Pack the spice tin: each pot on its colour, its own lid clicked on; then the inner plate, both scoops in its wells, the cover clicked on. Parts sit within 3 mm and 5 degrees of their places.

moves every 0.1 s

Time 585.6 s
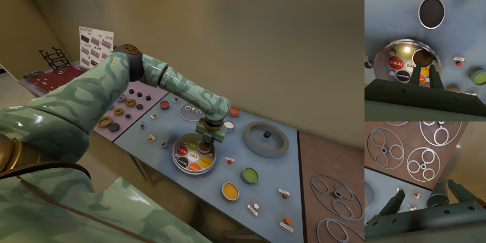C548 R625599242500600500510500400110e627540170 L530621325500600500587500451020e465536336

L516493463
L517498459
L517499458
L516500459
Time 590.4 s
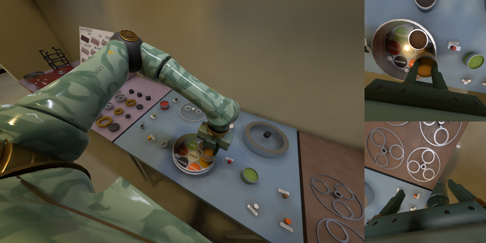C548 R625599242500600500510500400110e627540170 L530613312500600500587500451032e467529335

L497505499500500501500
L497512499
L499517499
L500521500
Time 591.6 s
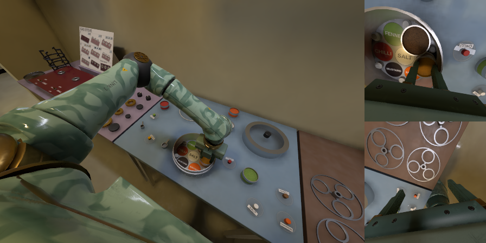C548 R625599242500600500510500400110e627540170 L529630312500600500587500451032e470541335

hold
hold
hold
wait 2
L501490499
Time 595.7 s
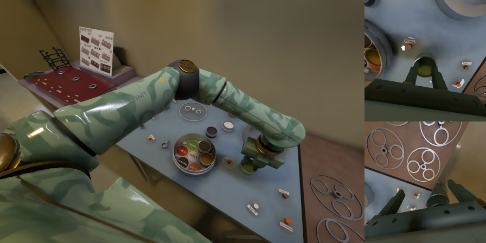C548 R625599242500600500510500400110e627540170 L565616300500600500587500451031e501539318

L460477527
L457484530499500500500
L455492531
L454496532
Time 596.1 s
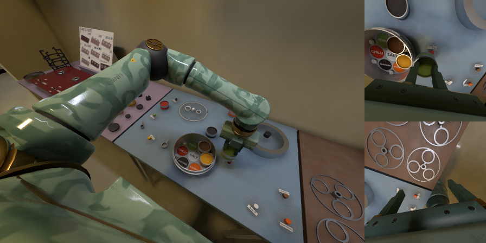C548 R625599242500600500510500400110e627540170 L547611313501600500587499451031e483532329

L454498531
L454500531
L454501531
L454502531
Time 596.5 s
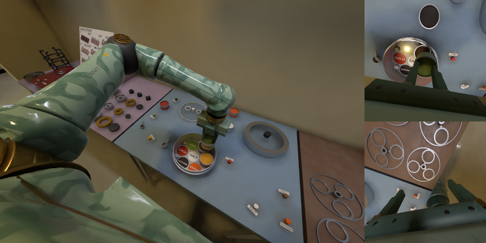C548 R625599242500600500510500400110e627540170 L528611326501600500587499451031e462531336

L459503527
L466504522
L478505514
L487505509
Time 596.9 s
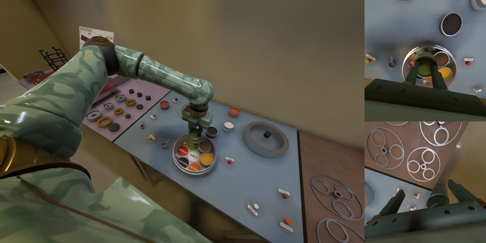C548 R625599242500600500510500400110e627540170 L516613334501600500587499451031e448533337

L494503504
L498502501
hold
hold
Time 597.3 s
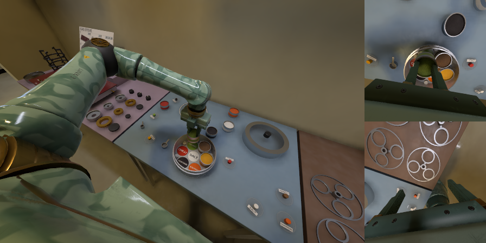C548 R625599242500600500510500400110e627540170 L515614335500600500587500451031e446534337

hold
L501501500
L501504501
L501511501
L500517500
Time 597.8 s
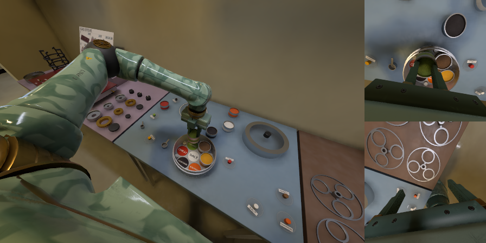C548 R625599242500600500510500400110e627540170 L515616335500600500587500451031e447535337

L499521499
L499522500
L499521500
L499518500
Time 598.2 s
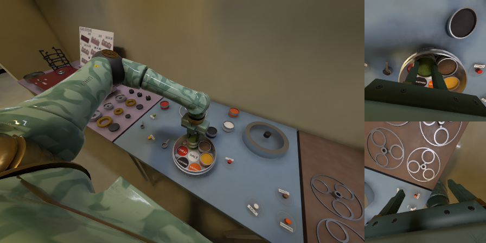C548 R625599242500600500510500400110e627540170 L515625335500600500587500451031e449541337

L500513500501500500500
L500510500
L500506499
L499503499
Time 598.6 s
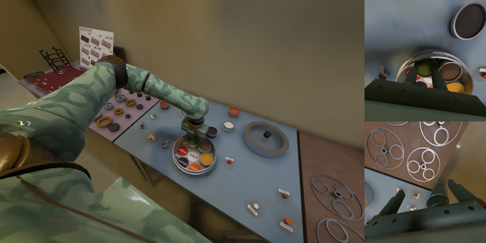C548 R625599242500600500510500400110e627540170 L515630335500600500587500452031e450544337

L500501500500500500492
hold
hold
hold
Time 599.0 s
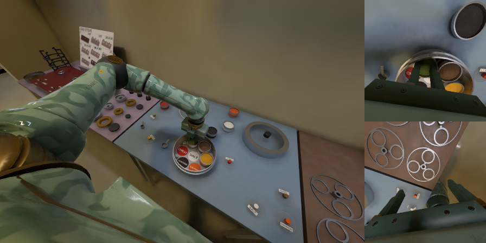C548 R625599242500600500510500400110e627540170 L516630335500600500587500451023e450544337

hold
hold
L500490500
L501479501500500500497
L508472505
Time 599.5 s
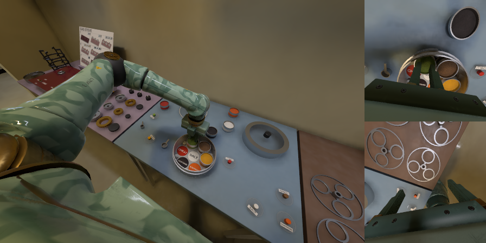C548 R625599242500600500510500400110e627540170 L516626335500600500587500452020e449542337

L517473510
L527483516
L533493521
L535500523
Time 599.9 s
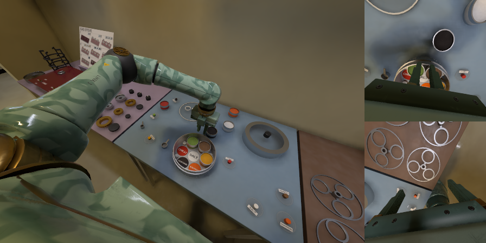C548 R625599242500600500510500400110e627540170 L528619343500600500587500451020e458539337

L535503522
L531510520
L526515517
L516516511
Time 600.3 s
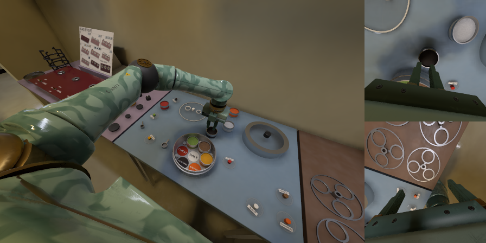C548 R625599242500600500510500400110e627540170 L540623351500600500587500451020e472545334

L507513505
L501508501
hold
L500501500500500500500
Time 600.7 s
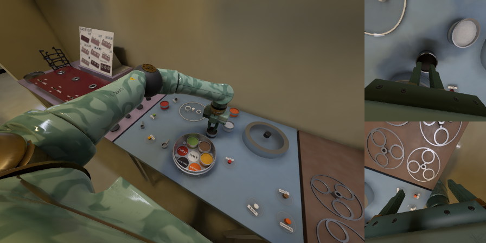C548 R625599242500600500510500400110e627540170 L541626352500600500587500451020e475548333

hold
hold
hold
L501504500
L503508501
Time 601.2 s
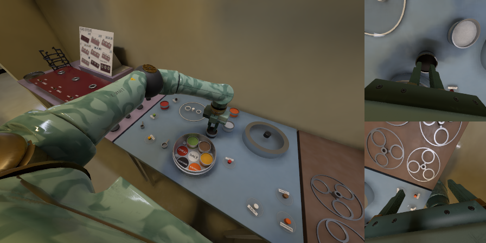C548 R625599242500600500510500400110e627540170 L541627352500600500587500451020e475549332

L503509500
L501508500
L499506500
L500504500500500500515
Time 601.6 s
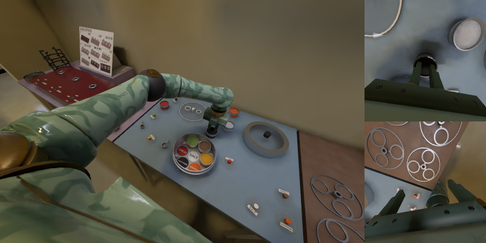C548 R625599242500600500510500400110e627540170 L542630352500600500587500452020e477551331

hold
hold
hold
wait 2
L500492499
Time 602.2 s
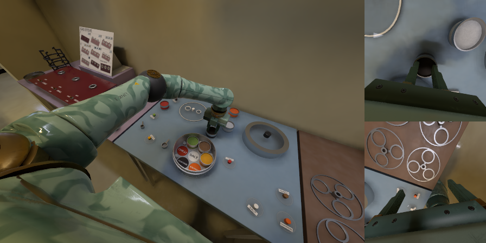C548 R625599242500600500510500400110e627540170 L542631352500600500587500452032e477551331

L499483499e496486505
L498472498
L494465495
L487460485
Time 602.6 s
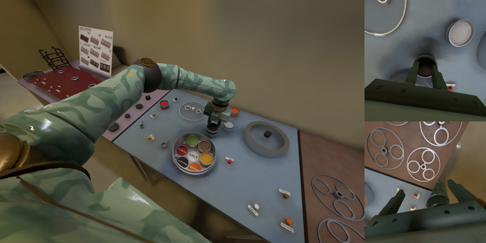C548 R624598242500600500510500400110e627540169 L541619351500600500587500451031e474543333

L476464475500500500500
L467476466
L463489461
L461497459
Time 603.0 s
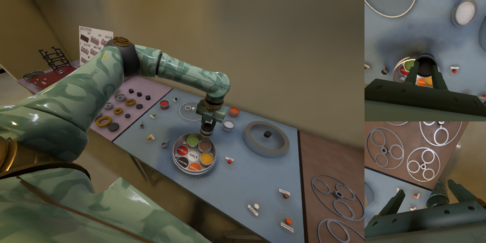C548 R624598242500600500510500400110e627540169 L529609338500600501587500451031e459532336

L460499458499500500500
L460500458
L461501459
L465502464
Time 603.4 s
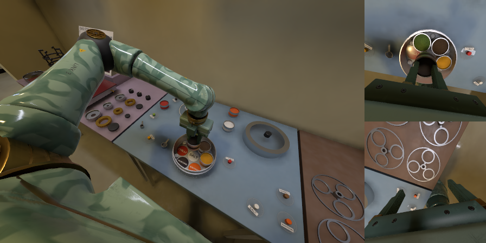C548 R624598242500600500510500400110e627540169 L512609320501600501587500451031e446529336

L472504470
L481505479
L489504489
L495504495
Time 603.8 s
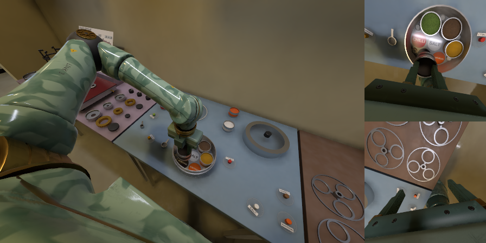C548 R624598242500600500510500400110e627540169 L504611311500600500587500451031e441529336

L498503498
hold
hold
hold
L498502500
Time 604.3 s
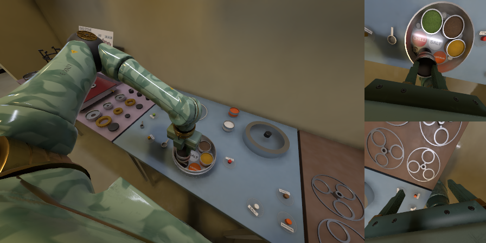C548 R624598242500600500510500400110e627540169 L503612311500600500587500451031e441530336

L496505499
L496511499
L498516499
L500521500
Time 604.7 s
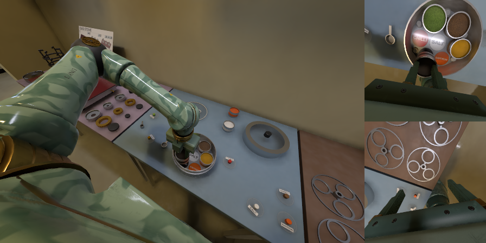C548 R624598242500600500510500400110e627540169 L502617311500600500587500451031e441533336

L500522500
L499521500
L498518499
L499514499
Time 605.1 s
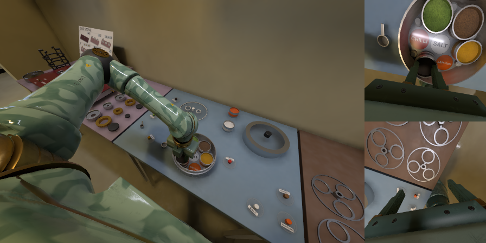C548 R624598242500600500510500400110e627540169 L502626311500600500587500451031e442539337

L499510499
L499506499
L499503500
hold
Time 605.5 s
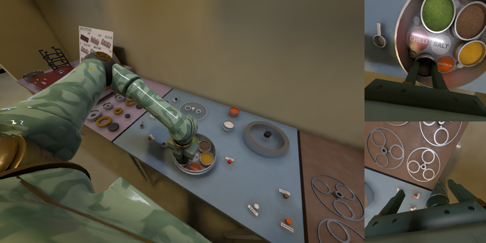C548 R624598242500600500510500400110e627540169 L502629311500600500587500451031e442542337

L499500500500500500492
hold
hold
hold
hold
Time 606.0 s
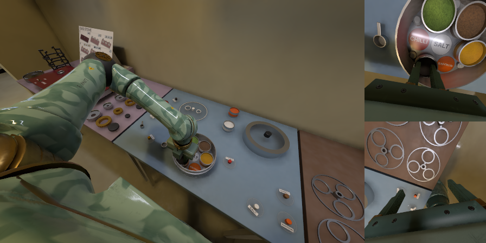C548 R624598242500600500510500400110e627540169 L502629311500600500587500451023e442542337

hold
L500489500
L498478501500500500508
L491473506
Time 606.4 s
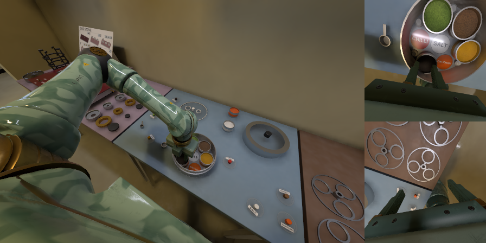C548 R624598242500600500510500400110e627540169 L501623311500600500587500451031e441539337

L481475514
L469483522
L462493527
L458499530500500501500
